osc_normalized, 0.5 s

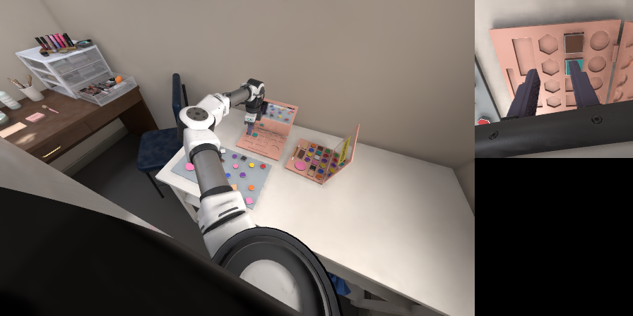R 839 238 69, 0 0 -100, 99 14 0, 36. Base. Camera 238 32 624, 56 27 -78, 43 -90 0

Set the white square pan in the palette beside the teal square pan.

[-0.574, 0.323, -0.050, 0.003, -0.016, 0.475, 0.34, 0.000, 0.000, 0.000]
